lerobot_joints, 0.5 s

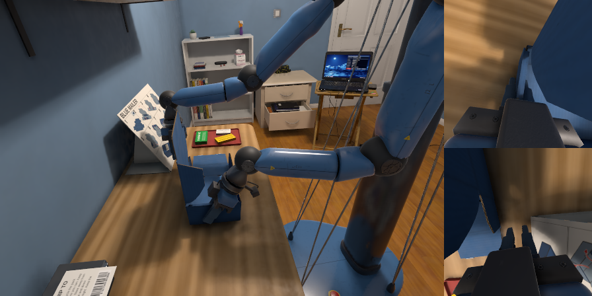R joints 5 39 47 14 -88 -94, 648 -215 63, 0 24 -97, 100 -4 -1, 19. L joints -16 1 92 -9 -60 15, 555 109 30, 56 -3 -83, -5 -100 0, 13. Torso joints 694. Base. Camera 550 636 565, -9 -86 -50, -99 14 -7
{"right_j1.pos": 5.4, "right_j2.pos": 38.7, "right_j3.pos": 47.4, "right_j4.pos": 14.1, "right_j5.pos": -87.5, "right_j6.pos": -93.7, "right_grip.pos": 20, "left_j1.pos": -16.1, "left_j2.pos": 1.2, "left_j3.pos": 91.7, "left_j4.pos": -8.6, "left_j5.pos": -60.0, "left_j6.pos": 15.3, "left_grip.pos": 14, "t1.pos": 694.2, "forward.pos": 0.0, "left.pos": 0.0, "turn_left.pos": 0.0}

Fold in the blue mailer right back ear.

{"right_j1.pos": 1.3, "right_j2.pos": 19.2, "right_j3.pos": 78.6, "right_j4.pos": 11.7, "right_j5.pos": -90.3, "right_j6.pos": -88.7, "right_grip.pos": 0, "left_j1.pos": -16.1, "left_j2.pos": 0.9, "left_j3.pos": 91.3, "left_j4.pos": -8.9, "left_j5.pos": -58.3, "left_j6.pos": 15.6, "left_grip.pos": 0, "t1.pos": 694.0, "forward.pos": -0.1, "left.pos": 0.1, "turn_left.pos": 0.0}
